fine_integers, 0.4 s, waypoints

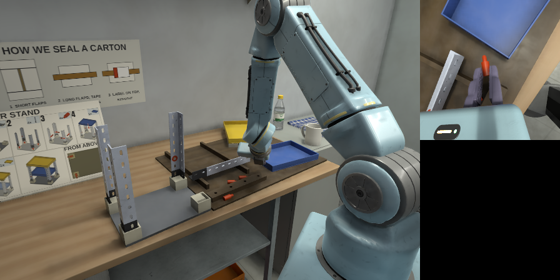R 401 -310 57, 15 -60 -78, -97 -23 0, 13. Base. Camera 90 480 480, 52 -77 -38, -83 -56 -1
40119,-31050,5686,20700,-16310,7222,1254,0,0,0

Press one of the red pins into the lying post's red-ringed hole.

41274,-29833,7387,25661,-15338,4185,0,2,2,5
